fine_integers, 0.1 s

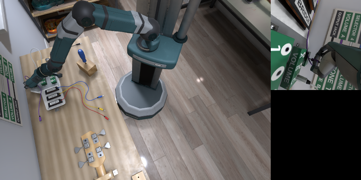R 504 -590 872, -3 -85 -53, 100 -6 3, 0, tips 17 35 106, 20 55 108, 6 45 63. Base. Camera 697 145 1712, -41 -13 -90, -36 93 3
50362,-59012,87243,16694,15464,-8907,0,1730,3510,10593,1964,5524,10832,622,4459,6285,0,0,0

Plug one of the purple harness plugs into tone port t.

50299,-59006,87129,16692,15483,-8913,0,1930,5010,9793,2164,4024,9832,620,4461,6276,-2,0,-3
